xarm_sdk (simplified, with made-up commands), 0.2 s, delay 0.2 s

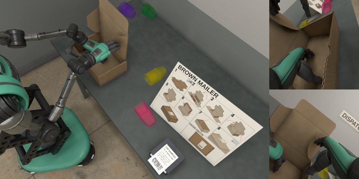R 530 -103 995, 57 11 -81, 81 12 58, 96, tips 15 -12 123, 22 105 124, 4 106 125, -13 107 122, -28 103 103. L 504 21 836, 2 0 -100, -62 79 -1, 85, tips 15 5 124, 21 -96 126, 4 -96 124, -12 -97 122, -27 -95 107. Base. Camera 213 -692 1794, 32 37 -87, 78 -62 2
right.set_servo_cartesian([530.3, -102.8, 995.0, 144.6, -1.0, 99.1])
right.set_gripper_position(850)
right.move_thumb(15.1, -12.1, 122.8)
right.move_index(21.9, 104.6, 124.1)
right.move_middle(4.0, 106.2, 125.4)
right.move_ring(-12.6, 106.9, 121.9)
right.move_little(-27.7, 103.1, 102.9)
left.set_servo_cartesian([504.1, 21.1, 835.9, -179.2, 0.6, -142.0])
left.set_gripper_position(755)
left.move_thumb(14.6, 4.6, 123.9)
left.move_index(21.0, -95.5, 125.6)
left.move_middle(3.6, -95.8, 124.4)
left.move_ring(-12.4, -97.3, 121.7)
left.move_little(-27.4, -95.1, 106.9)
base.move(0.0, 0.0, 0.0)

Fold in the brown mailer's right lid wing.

right.set_servo_cartesian([564.5, -84.7, 993.3, 146.2, -0.7, 91.7])
right.move_thumb(15.1, -11.9, 123.4)
right.move_index(22.5, 100.8, 125.3)
right.move_middle(4.1, 106.0, 125.3)
right.move_ring(-12.5, 106.4, 121.8)
right.move_little(-27.6, 104.1, 102.1)
left.set_servo_cartesian([502.9, 23.3, 820.6, -180.0, 0.1, -142.0])
left.set_gripper_position(731)
left.move_thumb(14.6, 1.1, 124.9)
left.move_index(20.5, -96.0, 125.6)
left.move_middle(3.9, -96.1, 125.5)
left.move_ring(-12.4, -97.1, 121.7)
left.move_little(-28.0, -98.2, 106.0)
base.move(-0.1, 0.0, 0.0)
